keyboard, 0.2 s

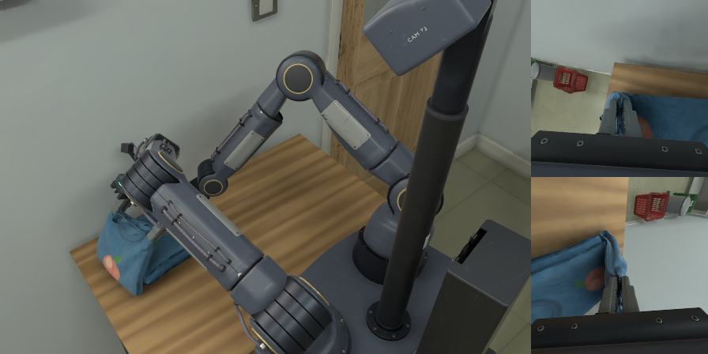R -296 939 781, -69 70 -18, -51 -65 -56, 6. L -407 946 878, -61 78 -12, 57 54 62, 8. Base. Camera 1105, -2 69 72, 100 2 0

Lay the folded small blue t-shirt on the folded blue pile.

R> d6 f4 w6 x1 L> d6 f4 w7 k1 j1 x2
